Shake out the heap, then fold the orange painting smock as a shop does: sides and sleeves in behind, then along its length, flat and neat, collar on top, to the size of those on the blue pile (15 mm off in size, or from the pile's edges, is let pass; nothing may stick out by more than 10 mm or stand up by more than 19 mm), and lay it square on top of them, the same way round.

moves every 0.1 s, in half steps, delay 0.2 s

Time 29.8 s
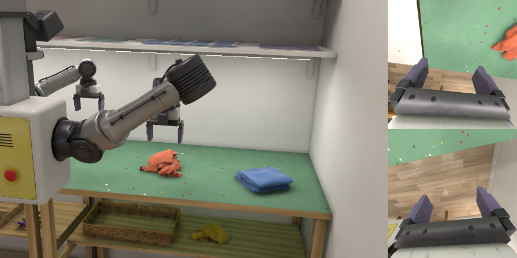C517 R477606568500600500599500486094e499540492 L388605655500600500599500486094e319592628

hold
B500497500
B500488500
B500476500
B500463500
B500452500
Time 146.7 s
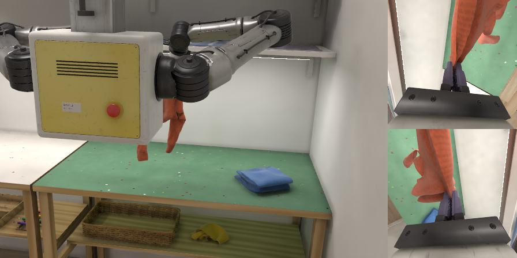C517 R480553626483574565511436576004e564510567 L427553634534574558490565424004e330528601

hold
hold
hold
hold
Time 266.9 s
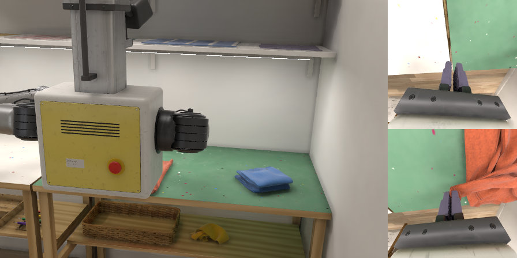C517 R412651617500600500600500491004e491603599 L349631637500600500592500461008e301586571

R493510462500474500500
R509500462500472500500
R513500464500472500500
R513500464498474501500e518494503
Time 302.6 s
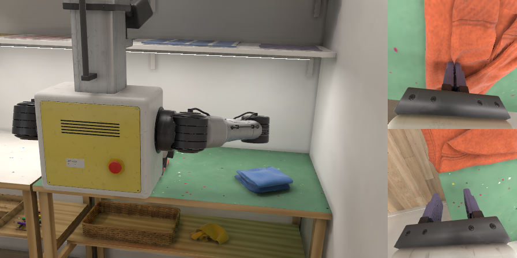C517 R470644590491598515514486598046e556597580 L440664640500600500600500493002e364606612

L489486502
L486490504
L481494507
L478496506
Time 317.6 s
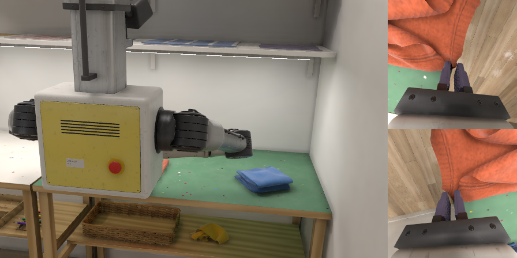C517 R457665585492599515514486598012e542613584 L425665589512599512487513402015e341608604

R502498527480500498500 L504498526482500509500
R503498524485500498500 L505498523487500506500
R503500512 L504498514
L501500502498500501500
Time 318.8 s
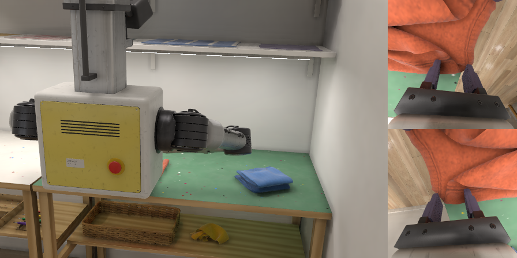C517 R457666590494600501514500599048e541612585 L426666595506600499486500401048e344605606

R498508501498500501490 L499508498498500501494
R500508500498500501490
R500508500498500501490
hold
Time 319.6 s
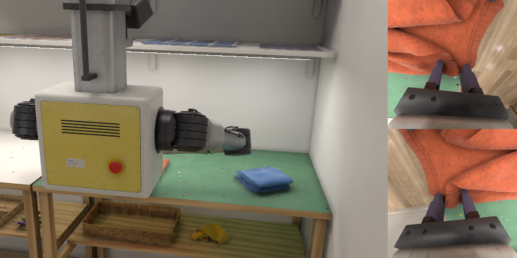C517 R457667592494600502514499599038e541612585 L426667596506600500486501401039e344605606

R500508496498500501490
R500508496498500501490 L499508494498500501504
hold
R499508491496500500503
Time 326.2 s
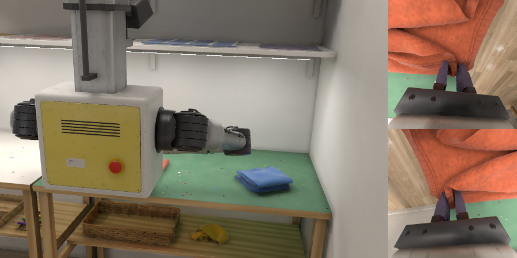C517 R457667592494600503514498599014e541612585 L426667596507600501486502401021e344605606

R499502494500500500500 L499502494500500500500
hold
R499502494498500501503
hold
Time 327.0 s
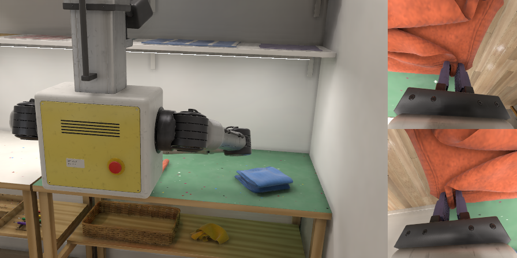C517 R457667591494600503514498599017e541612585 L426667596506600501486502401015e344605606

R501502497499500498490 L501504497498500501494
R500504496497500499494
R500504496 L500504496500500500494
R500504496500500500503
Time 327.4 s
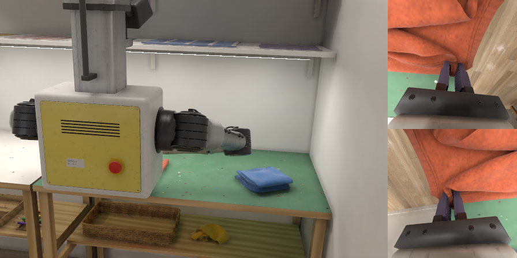C517 R457667592494600503514498599006e541612585 L426667596506600501486502401015e344605606

hold
hold
hold
R501504497498500501497 L498504497497500499497
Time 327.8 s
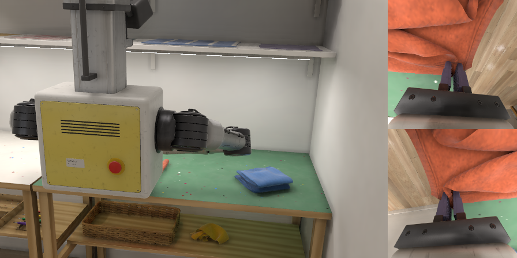C517 R457667592494600503514498599009e541612585 L426667596506600501486502401009e344605606

hold
hold
R501504497499500498504 L501506497
hold
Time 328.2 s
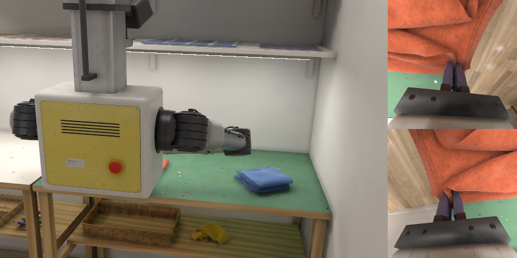C517 R457667592494600503514498599009e541612585 L426667596507600500486501401005e344605606

R500506496500500500508 L498504497500500500496
R500504496498500501490
hold
hold
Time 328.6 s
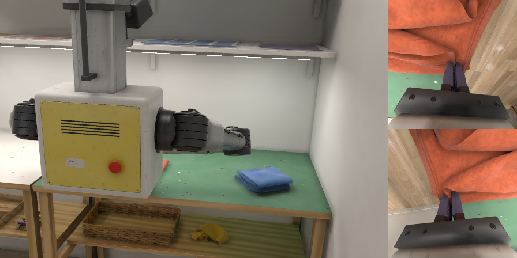C517 R457667592494600503514498599006e541612585 L426667596507600501486501401003e344605606

hold
hold
hold
R500496493494500501500 L499496494494500501500
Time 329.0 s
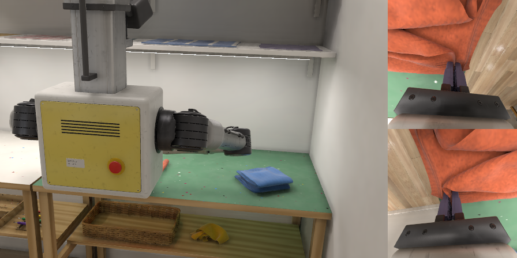C517 R457667592494600503514498599005e541612585 L426667596507600501486502401003e344605606

R500486488489500502500 L498486489488500503500
R498482485487498501500 L498482485485500502500
R498484485485500502500 L498484485487500501500
R497488483486500504500 L497488483487500501500
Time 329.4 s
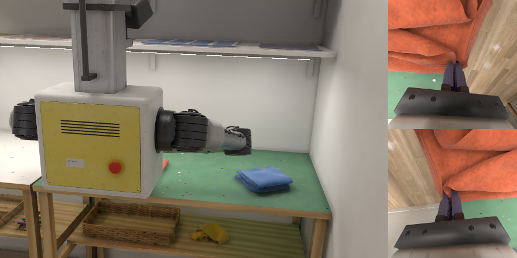C517 R457665590493600496514505599005e542611585 L426664594506600494486495401003e344604606

R498492480486500504500 L498492480485500502500
R497494476487500501500 L497494476485500502500
R498494473487500501500 L495494473487500501500
R496494470486500504500 L495494468486500499500
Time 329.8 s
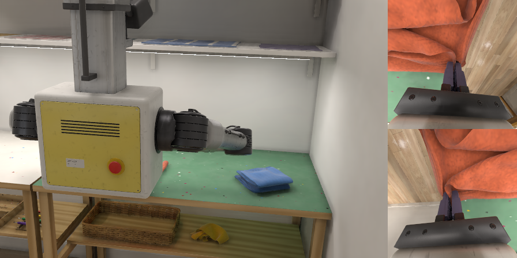C517 R457662586491599486514515598004e542612584 L426662590505599484486485402003e343604606

R495496465486500504500 L495496465484500500500
R496496463485500502500 L496496463485500502500
R495496461485500502500 L494496459487500501500
R495498456485500502500 L493498457487500501500
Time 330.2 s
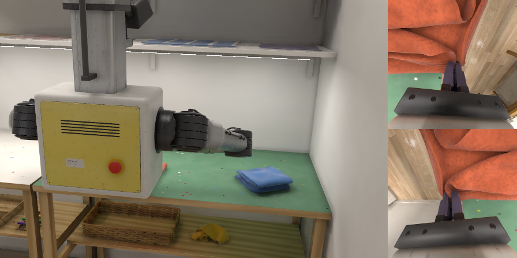C517 R456661579489597477514525596004e542613584 L425661583504596474487475404003e343605605

R493498453485500502500 L491498454485500502500
R493498450485500502500 L493498450485500502500
R494500452488500503500 L493500450487500501500
R496500467492500502500 L495500468491500501500
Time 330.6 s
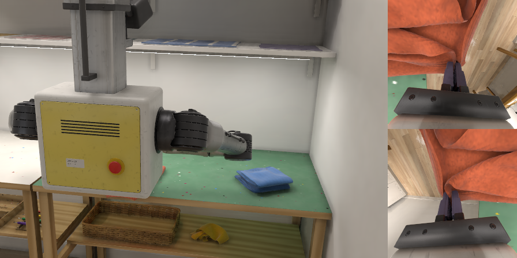C517 R454661571487594468513534593004e542616583 L423661575503594466487466407003e342607605

hold
L500500500
hold
hold
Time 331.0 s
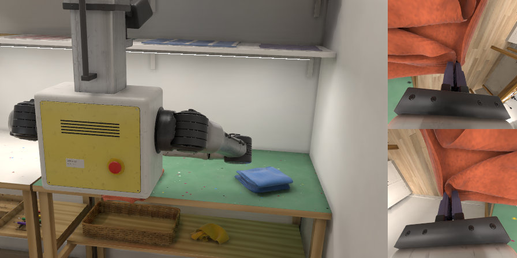C517 R454661565486592464513538592004e542618582 L422661570503592461487462408003e341609604

hold
hold
R502500499
hold
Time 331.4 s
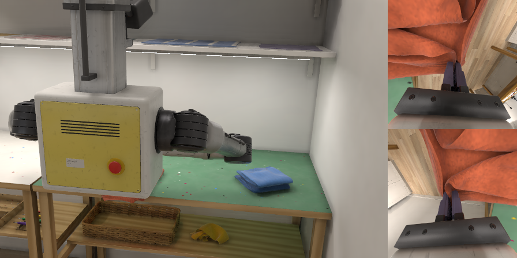C517 R454661565486592464513538592004e542618582 L423661570503592461487462408003e342609604

hold
hold
R501478513496500500500 L502478515496500500500
R504456526491500501500 L503456528491500501500e502466511
R505448539489500502500 L505446539491500501500
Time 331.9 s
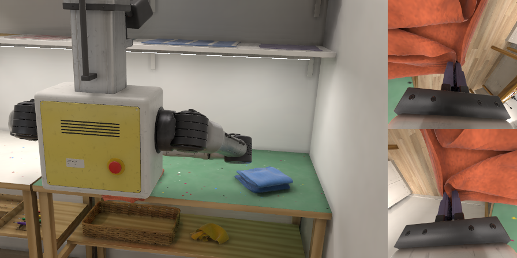C517 R454660565486592464513538592004e542617582 L423660570503592461487461409003e342608604

R506452541489500502500 L506450541489500502500
R505454539489500502500 L506456541489500502500
R506456541489500502500 L507458543489500502500
R506458548488498500500 L507456550489500502500
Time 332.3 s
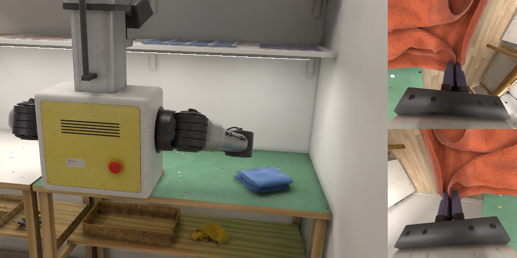C517 R455650573485589457513545589004e543611584 L424650578502589454488455412003e342600606

R506458552488500500500 L507456554489500502500
R508460556489500502500 L508460556489500502500
R509462558489500502500 L509464558489500502500
R508470556489500502500e491476512 L509472558489500502500
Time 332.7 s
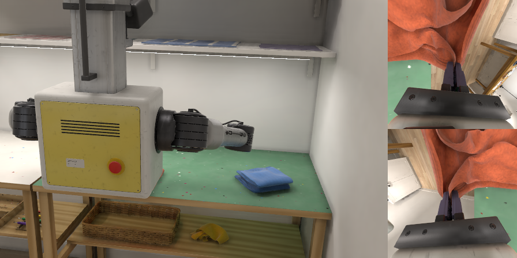C517 R456642582485586451512551585004e543607586 L425641587502586448488449415003e343597608

R506482557489500502500 L507480559491500501500
R507496554491500501500 L506494557491500501500
R506506552491500501500 L506508552489500502500
R508516551489500502500 L508518551489500502500e527504509
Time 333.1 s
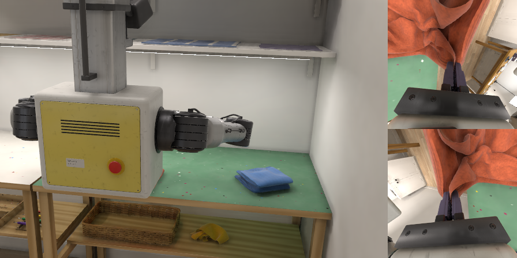C517 R458635594484582445511557581004e541603588 L427635599501582442489443419003e347594610

R508522551489500502500 L508524551489500502500
R508528549491500501500 L508528551491500501500
R507532547491500501500 L507532547491500501500
R507534543491500501500 L508532544492500502500
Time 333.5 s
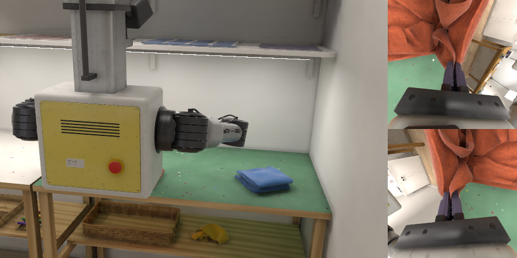C517 R460638605483577438511564576004e537604590 L428638611500577436489436424003e352595612

R506534541489500502500 L507534543490500503500
R505532539491500501500 L505534539489500502500
R504534537491500501500 L504534537491500501500
R504536533491500501500e465498512 L505536535491500501500
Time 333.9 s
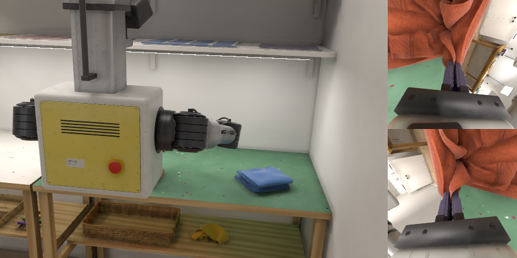C517 R461645615482572433510569572004e531607592 L430645621499572431490431428003e360600613

R505538532489500502500e463494513 L505538532489500502500
R505538532491500501500e458500512 L506540529491500501500
R505538527491500501500e456510508 L505538527492502502500
R501524513 L501524518
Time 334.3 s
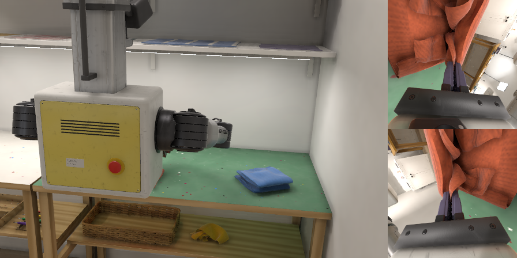C517 R462652622481567428509574567004e523608594 L431652628499566425491425434003e369604614

R500510504497500499500 L501508506498500501500
hold
hold
hold
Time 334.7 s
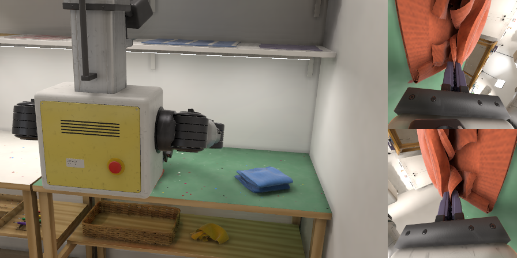C517 R463658626481564425509577563004e517609595 L432658632498563423491423437003e376607614

hold
hold
R500498500
hold
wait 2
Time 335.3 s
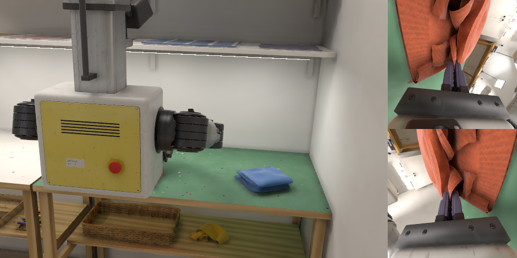C517 R463658626481564425509577563004e517609595 L432658632498563423491423437003e376607614

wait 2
R500504504 L500504504
R502508508 L500508507
R503512510 L501512509
R503512510 L501512509
R502512508 L501512509
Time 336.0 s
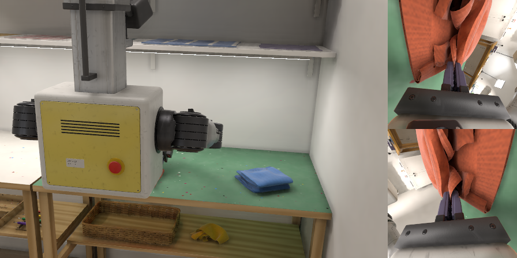C517 R463658627481564425509577563004e515609595 L432658633498563423491423437003e377607614

R501510509500500500511 L501510509500500500512
R500504504 L500504504
R502498503500500500512 L500498504500500500513
R503496512 L501496513
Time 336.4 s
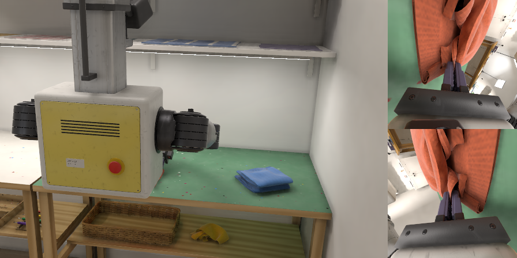C517 R463661629481563425509577563004e513610596 L432661635498563423491423437003e379608613

R504496526500500500511 L503496524500500500509
R503494531 L504496530
R503496531 L504496530
R504498530 L504496530
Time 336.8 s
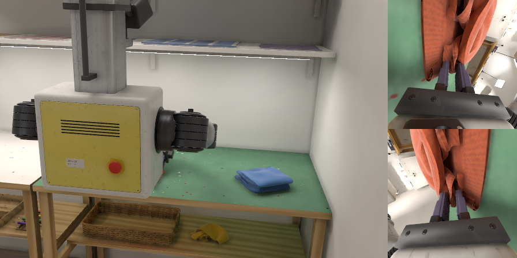C517 R464660632481563425509577563017e507609597 L432660638498563422491423437017e385608614

R505496527502500499503 L503494528502500499503
R508482521513500499500 L496482524512500497500
R514470515523502500500e578470504 L490470518523498495500e438464514
R521462511528502500500 L486462515528496492500
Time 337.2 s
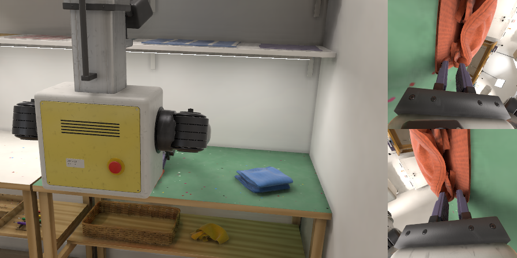C517 R465659638480564425509577563020e498607598 L433659644498563423491423437020e392607613

R520460509528504500504 L486462515528496492504
R519460507531504500500 L483462515528496492500
R517464508528504500500 L487464513525496492500
R510478505517502501500 L492476507516498495500
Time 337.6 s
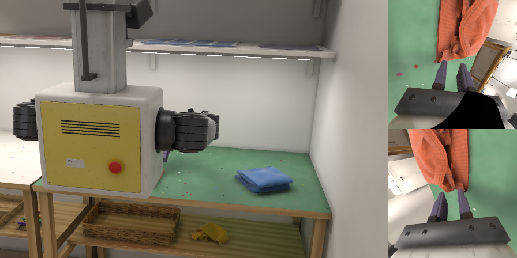C517 R468652641480576439511564576024e515601598 L430652647503576436489436424024e378599616

hold
hold
hold
R500500500
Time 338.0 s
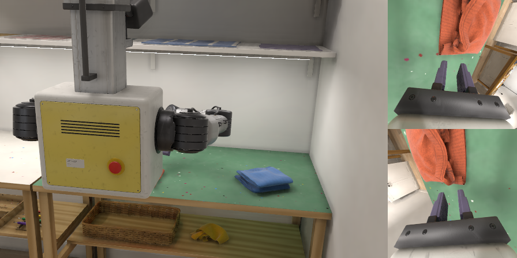C517 R470647642479584450512553584024e524597597 L429647649506584446489447416024e370595616

hold
R498502492506500499496 L502502492506500499496
R488504477519500496500 L505504474520500498500
R483506464527500495492 L506506459527500498492
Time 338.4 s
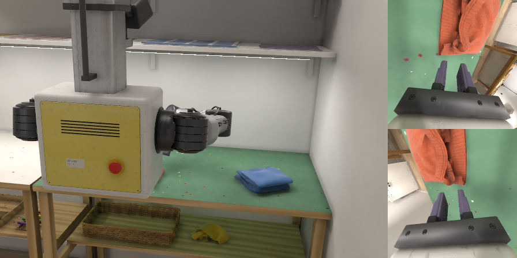C517 R470647641479585451512552585024e525597596 L429647649507584447488448416024e369595616

R480506459529500494500e547486485 L507506454528500497500
R481506460529500494496e539482488 L510506454530500496496
R482504462530500496500 L509504457531500497500
R481506460528500497497 L508506455531500497497e462486491
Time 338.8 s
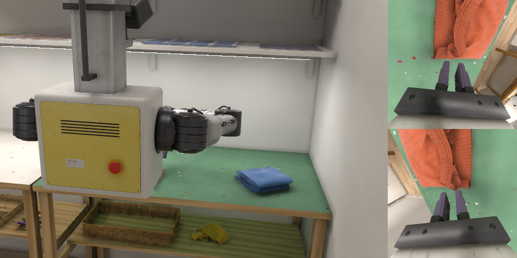C517 R466649633483594470513533594012e534595593 L431649640509594466487467407012e357594613

R481506460528500497500 L509506453530500496500e470484493
R481506460529498494500 L510506454528502497500e474492492
R481506460529498494500 L508506455528502497500e479500492
R485514467524500497500 L506514464521500496500e484506493
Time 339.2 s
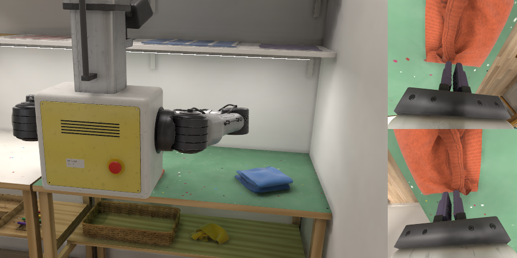C517 R462650625487599491514511598009e540593591 L432650630510599488486489402008e351592612

R492530479 L502530476511500498500e492514495
R497542488502500499503 L501542486503500501503e501520497
R498546489500500500503 L498546489500500500503
R500536500500500500503 L501536502500500500503
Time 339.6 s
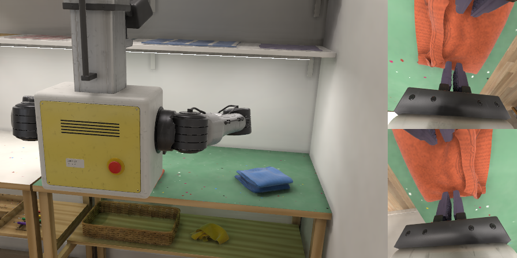C517 R460654620488599502514500599009e541594590 L433654624512599498486499401008e349593611

R504522521498500501503 L504524521500500500497
R505510539500500500495 L505510539
R506506545500500500494 L506506545
R504506542 L505506544
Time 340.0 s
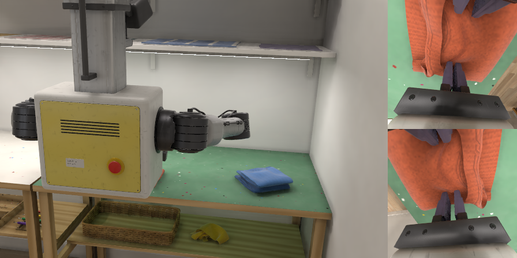C517 R460661622488599501514501599012e540598590 L433661626512599498486499401003e350597610

R505508539 L505508539
R505510539 L507510538
R505510539502500499506 L507510538
R507508538 L505508539
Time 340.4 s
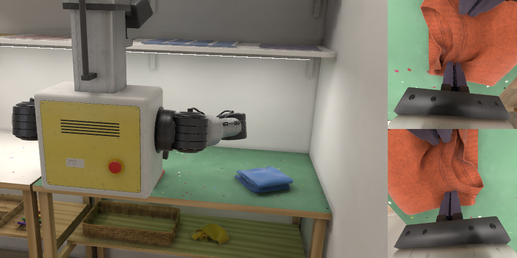C517 R461663632488599501514501599002e536599592 L435663636512599498486499401004e354598612

R507506538500500500497 L504506537
R506504536 L506504536
R504502537 L504502537e518496506
R504502537501500502506 L504502537e520494506
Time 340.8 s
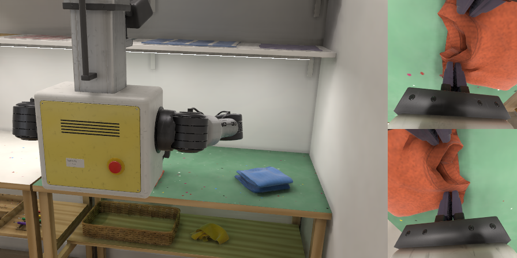C517 R463664639488599501514501599005e534600592 L436664643512599498486499401004e357599612

R505502539 L505502539
R507494531497500499513 L503494531496500500509
R509480518492500498500 L498480520490500503500
R509468511487500498521 L495468515487500506518
